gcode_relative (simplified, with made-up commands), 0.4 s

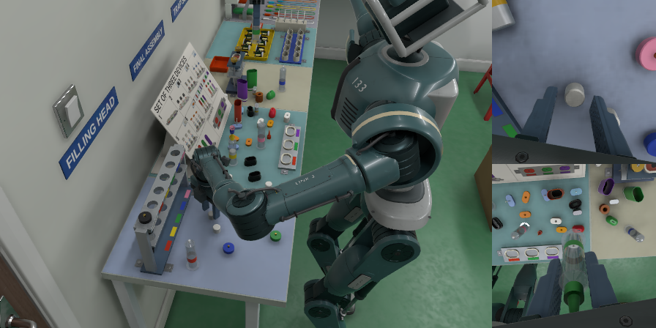R 420 -419 387, -1 0 -100, 15 -99 0, 25. L 473 107 33, 0 0 -100, -81 58 0, 37. Base. Camera 243 897 991, 11 -72 -69, -99 -16 0

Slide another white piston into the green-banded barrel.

T1 G91 G1 X0.0 Y0.0 Z0.0 A0.0 B0.0 C0.0 S15.1
T2 G91 G1 X-0.3 Y0.6 Z-6.4 A-0.5 B0.0 C0.0 S11.5
